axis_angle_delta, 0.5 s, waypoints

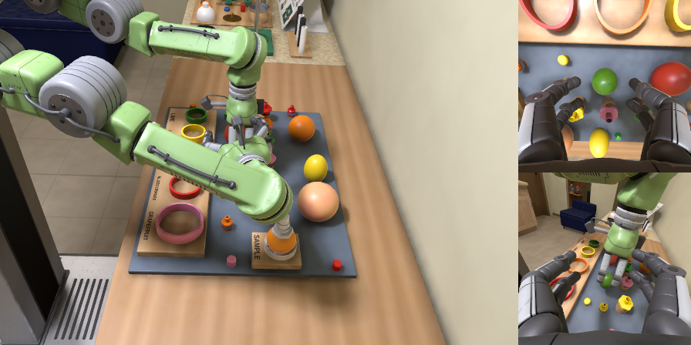R 521 -106 1064, -19 95 -25, 94 25 22, 80, tips 18 -48 146, 18 47 147, -18 47 147, -18 -47 147. L 536 -2 953, 0 0 -100, 0 100 0, 69, tips 18 42 146, 18 -42 146, -18 -42 146, -18 42 146. Base. Camera 519 -843 1604, 6 76 -65, 100 -3 6

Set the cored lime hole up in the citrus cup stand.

right position: 0.7 2.4 -0.3; rotation: 0.56 0.61 -0.56 22.8; gripper: 8.0; index: 0.0 0.1 -0.1; middle: 0.0 0.1 -0.1; ring: 0.0 -0.1 -0.1
left position: 0.0 0.1 0.0; rotation: 0.11 -0.93 -0.36 0.3; gripper: 6.9; thumb: 0.0 0.0 0.0; index: 0.0 -0.1 0.0; middle: 0.0 -0.1 0.0; ring: 0.0 0.1 0.0
base: 0.0 0.0 0.0
